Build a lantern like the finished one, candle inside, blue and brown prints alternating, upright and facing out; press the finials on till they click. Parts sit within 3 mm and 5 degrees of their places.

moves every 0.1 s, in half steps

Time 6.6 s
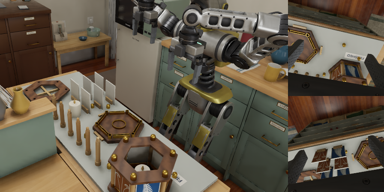C531 R507608545500600500565500424110e483565612 L542613471500600500565500424110e614561461

hold
B505500500
B518500500
B535500501
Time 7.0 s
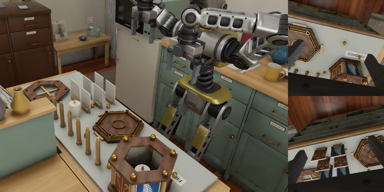C531 R504607543500600500565500424110e481565611 L539613468500600500565500424110e612561459

B547500501
B551500501
B546500501
B534500501
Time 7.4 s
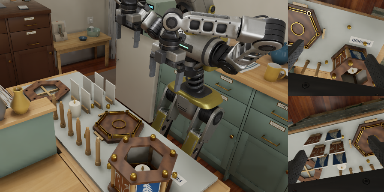C531 R488608528500600500565500424110e466565597 L523613454500600500566500424110e597561446

B516500501
hold
hold
hold
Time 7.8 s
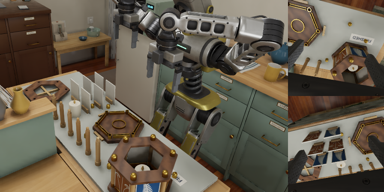C531 R487607528500600500565500424110e462565594 L523613453500600500566500425110e594561443

hold
hold
hold
L481514490498496502492
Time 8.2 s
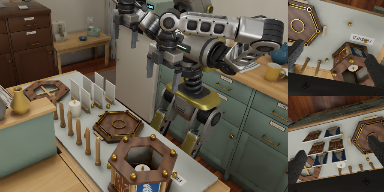C531 R487608527500600500565500424110e463565594 L522613453500600500566500425109e594561443

L457532476496492502481
L438546466496488504500
L430550461496486504489e441514498
L428552459495486507500e438516502
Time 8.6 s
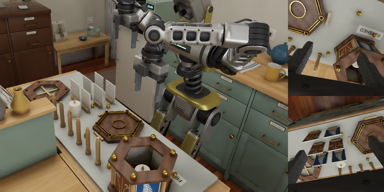C531 R487608527500600500565500424110e462565594 L509623445497600497572500431080e584563442

L425554457493486507488e436520502
L425554457495484507500e434526502
L425554457495484507489
L426554459492486505500
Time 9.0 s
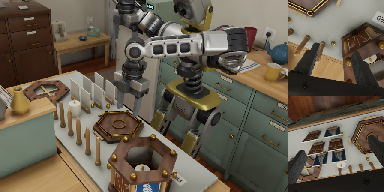C531 R487608527500600500565500424110e462565594 L493635436494600492580500439057e570569443

L426552459492486505488
L426552459493486507500
L428552459493486507493
L438546464494488505500
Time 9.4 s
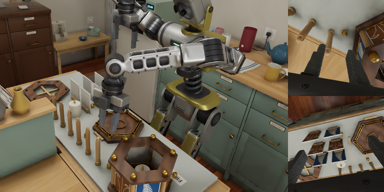C531 R487608527500600500565500424110e462565594 L478646427492599487585500448038e555579446

L451536471494490503500
L472518483496494502500
hold
hold
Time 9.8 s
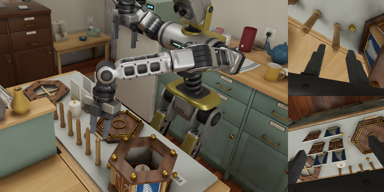C531 R487608527500600500565500424110e462565594 L473649424492599485587500451038e547585449

L500500500
L498504500
L498522496
L497542492
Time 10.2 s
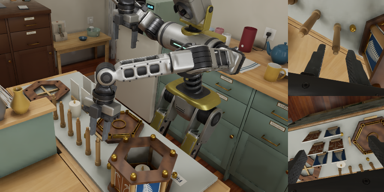C531 R487608527500600500565500424110e462565594 L473652424492598485587500451038e547586449

L495556490
L493558493
L495546494
L497530494
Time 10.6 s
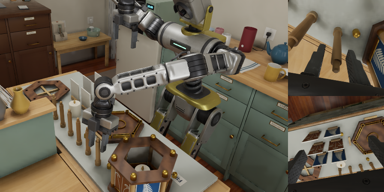C531 R486608527500600500565500424110e462565594 L472663422492598485587500451038e545593448

L500514496
hold
hold
L500500500500500500469
hold
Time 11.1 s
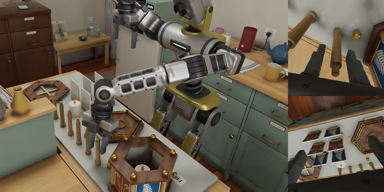C531 R487608527500600500565500424110e462565594 L472664422491598485587500451029e545594448

hold
hold
hold
hold
L500472500
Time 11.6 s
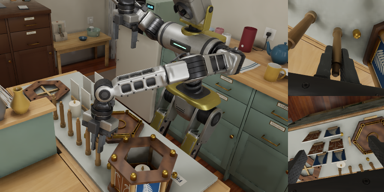C531 R487608527500600500565500424110e462565594 L472664422492598485587500451015e545594448

L503448506
L519444528
L538460555
L549476574
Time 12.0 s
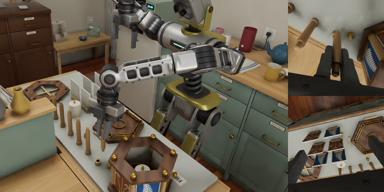C531 R487608527500600500565500424110e462565594 L477653430491598484587500451015e550585446

L556488583
L557494587
L559494589
L559494589
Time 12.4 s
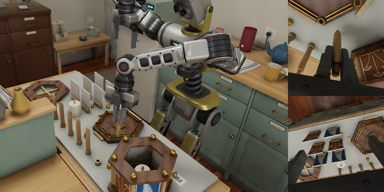C531 R487608527500600500565500424110e462565594 L489652448491598484587500451015e560575445

L559494589
L557494587e521462514
L557494587e516462519
L557494589e512464521
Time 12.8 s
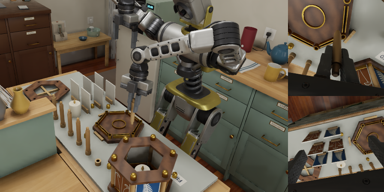C531 R487608527500600500565500424110e462565594 L501650467491598484587500451015e565566447

L554498583e506470522
L540514560
L524530536
L510526515
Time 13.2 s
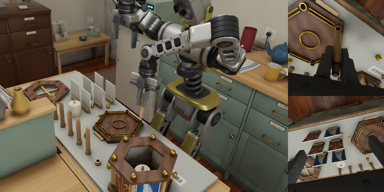C531 R487608527500600500565500424110e462565594 L509654478492598485587500451015e564563451

hold
hold
hold
L500506498
L500512496
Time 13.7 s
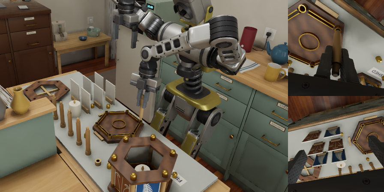C531 R487608527500600500565500424110e462565594 L508655478491598485587500451015e563563451

L500524498
L500532500
L500524500
hold
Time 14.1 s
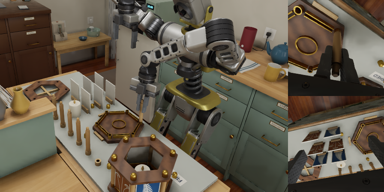C531 R486608527500600500565500424110e462565594 L508660478492598485587500451015e561566450

hold
L500500500500500500523
hold
hold
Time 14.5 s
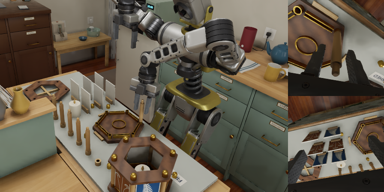C531 R487608527500600500565500424110e462565594 L509660478492598485587500451038e561566450

hold
hold
hold
hold
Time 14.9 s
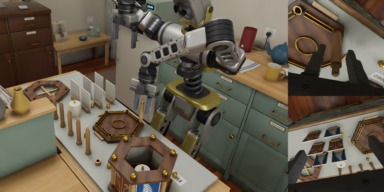C531 R487608527500600500565500424110e462565594 L509660478492598485587500451038e561566450

hold
hold
L478492478500502500500
L455484454500504500500
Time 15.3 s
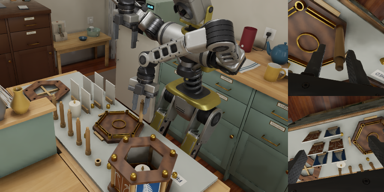C531 R487608527500600500565500424110e462565594 L505659475491598485587500450038e561566450

L438480438500506500500e499516486
L427478431500508500500e489520491
L421478427500510500500e481528494
L419482428500510500500e474534497
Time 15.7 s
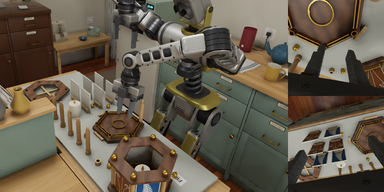C531 R487608527500600500565500424110e462565594 L490654460491599486583500445038e559571448

L419482428500510502500e466536501
L419482430498508502500
L419482430498508502500
L417482430498508500500
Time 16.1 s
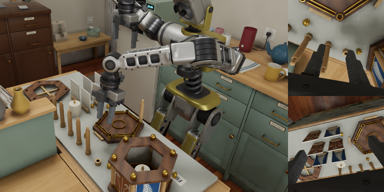C531 R487608527500600500565500424110e462565594 L473651445490599487580500440038e551580449

L425486437500508500500
L441492452498506502500
L467496473498504502500
L487498491
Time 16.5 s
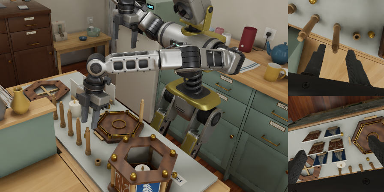C531 R486608527500600500565500424110e463565594 L463649437489599487577500437038e540589455

hold
hold
L498522496
L495546492
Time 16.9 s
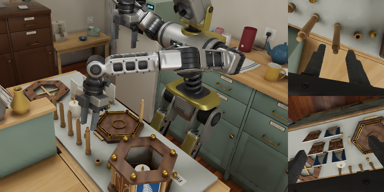C531 R487608527500600500565500424110e462565594 L463652436489598487577500437038e540590455

L493560493
L491556493
L495544494
L497530494
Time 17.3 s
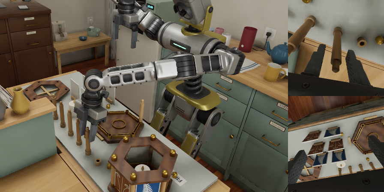C531 R487608527500600500565500424110e462565594 L461663435489598487577500437038e538597455

L498514496
hold
L500500502
L500500502500500500469
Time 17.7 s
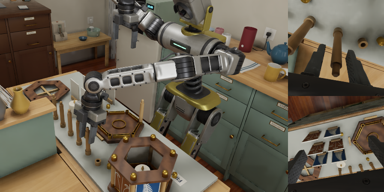C531 R487608527500600500565500424110e462565594 L461664435489598487577500437035e537598456

hold
hold
hold
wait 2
L500474500
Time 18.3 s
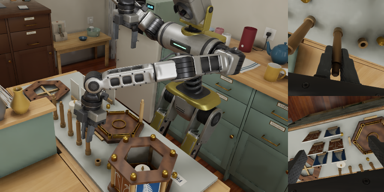C531 R487608527500600500565500424110e462565594 L461664434489598487577500437015e537598456

L504448502
L525446514e530442481
L551460527e553430463
L572474537
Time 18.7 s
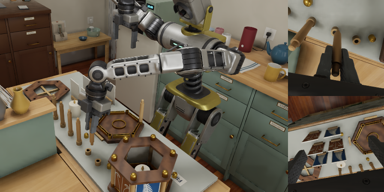C531 R486608527500600500565500424110e462565594 L466654437488598486577500437015e543588452

L585482548
L594490553
L594490553
L594490553e567452485
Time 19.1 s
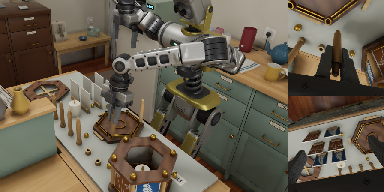C531 R487608527500600500565500424110e462565594 L485651448488598486577501437015e559576444

L593490551
L575506543
L545528528
L521530512
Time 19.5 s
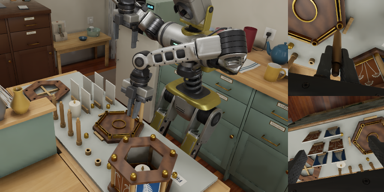C531 R487608527500600500565500424110e462565594 L500653457488598486577500437015e569570443

hold
hold
L498504500
L498512500
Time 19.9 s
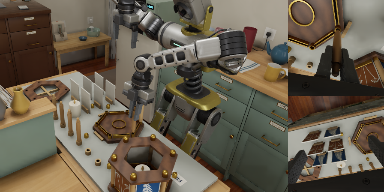C531 R487608527500600500565500424110e462565594 L501655457489598487577500437015e569571442

L498526498
L500532500
L500524500
hold
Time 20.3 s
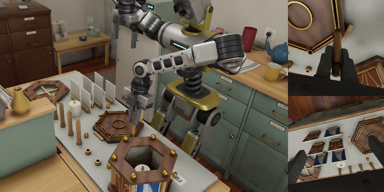C531 R487608527500600500565500424110e462565594 L501660457489598487577500437015e567573442

Le502506496
hold
hold
L500500500500500500523
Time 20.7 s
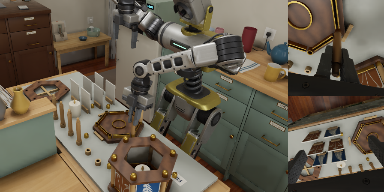C531 R487608527500600500565500424110e462565594 L501660457489598487577500437015e567574441

hold
hold
hold
hold
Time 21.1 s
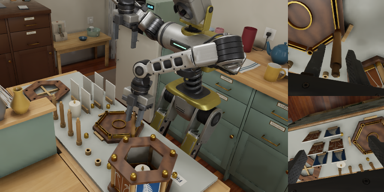C531 R487608527500600500565500424110e462565594 L501660457489598487577500437038e567574441

hold
hold
hold
hold
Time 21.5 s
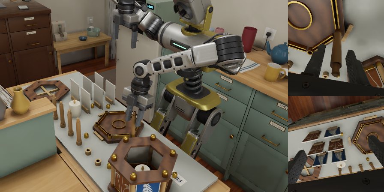C531 R487608527500600500565500424110e462565594 L501660457489598487577500437038e567574441

hold
hold
R477512516500504500500 L502478496506480495500
R453524535500508500500 L501454494509460493500
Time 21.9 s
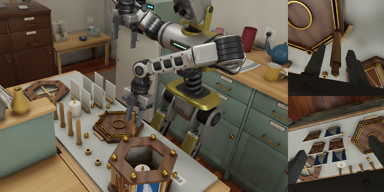C531 R485608528500600500565500424110e462566596 L501659457491599488581500441038e568574441

R433532551500512500500 L499434492513444493500
R423536556500514500500e491548567 L497430490517436492500
R419540558500516500500e497550569 L491434489520432494500
R421538558500516500500 L483446492520434496500
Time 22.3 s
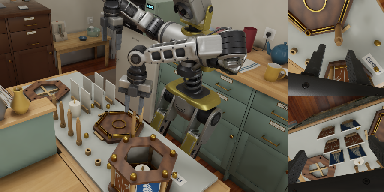C531 R469616539500600500557499418110e459576610 L500644455499600497598501482038e569570443

R419538558500516500500 L469462493520434498500
R419538558500514502500 L457476492520432502500
R419540558502514502500 L445494491518432504500e471510509
R421538558502514500500 L437508492519434506500e465514511
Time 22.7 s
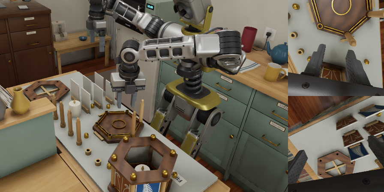C531 R452624552500600500547500412110e460588621 L492639453496599511595500531038e565571444

R431534551500514500500 L427518493517434508500
R444526540500512502500 L421526492515432511500
R468514521 L419528490514432515500
L418528488514434517500
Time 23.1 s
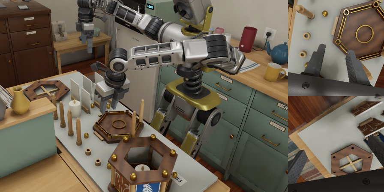C531 R440630560500600500540500408110e462594626 L475643451481597517568500573038e556577446

R500500500 L420526486512434517500
L422524486508434517500e471524511
L428522487506442518500
L439516488504454516500
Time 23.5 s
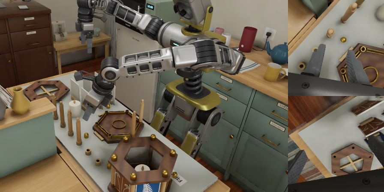C531 R440630561500600500540500408110e462594627 L459649448463592511528500596038e550582448

L465510491501472508500
L488504497
hold
hold
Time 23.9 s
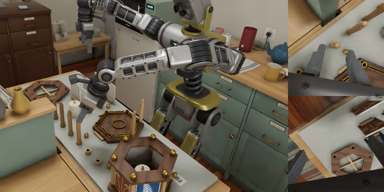C531 R440630560500600500540500408110e462594626 L454650447459591507516500599038e547583450

hold
hold
L490520503
L480540504
L476554504
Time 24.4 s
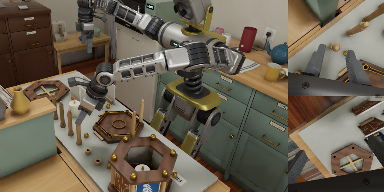C531 R440630560500600500540500408110e462594626 L453654448459591507516500599038e545586451

L476552504500500502500
L480542504
L486528503
hold
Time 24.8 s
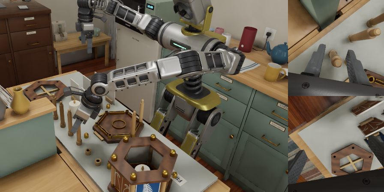C531 R440630560500600500540500408110e462594626 L448663448458590507516500599038e540593453

L498504500
hold
L500500500500500500469
hold
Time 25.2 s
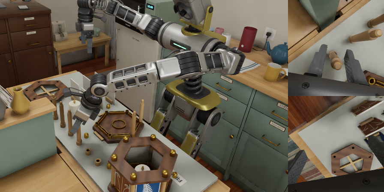C531 R440630560500600500540500408110e462594626 L448663448458590507516500599017e540594453

hold
hold
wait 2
L500474500
L506448499
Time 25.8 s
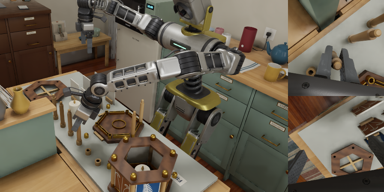C531 R440630560500600500540500408110e462594626 L448662448458590507516500599015e540593453

L528442503500494500500
L555456511500488498500e553442469
L576470515500486498500e569442463
L586480518500488500500e575448465
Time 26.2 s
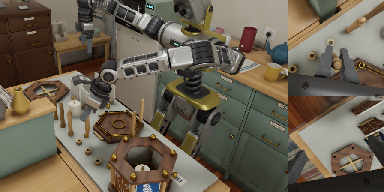C531 R440630560500600500540500408110e462594627 L458652450458591503509500600015e551581448

L590488519502488500500e577458466
L586494518502486500500e570468471
L561512512500490498500e542490480
L533528507500494498500e519512484
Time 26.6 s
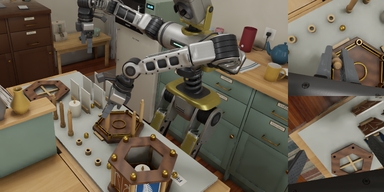C531 R440630560500600500540500408110e462594626 L475650454457590500500500600015e565574442

L512526503e505516489
hold
hold
hold
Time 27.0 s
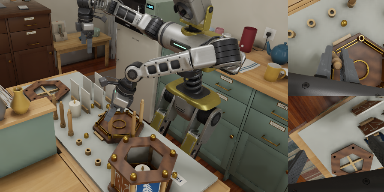C531 R440630560500600500540500408110e462594626 L477654454457590500499500600015e565576441

L498506502
L498514502
L498526502e495520492
L500532500e495530488
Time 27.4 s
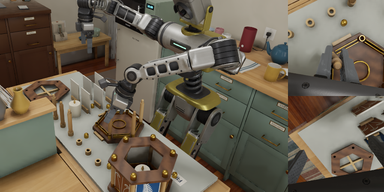C531 R440630560500600500540500408110e462594626 L476656454457591499499501600015e564578440

L500524500e497522490
Le500510496
hold
hold
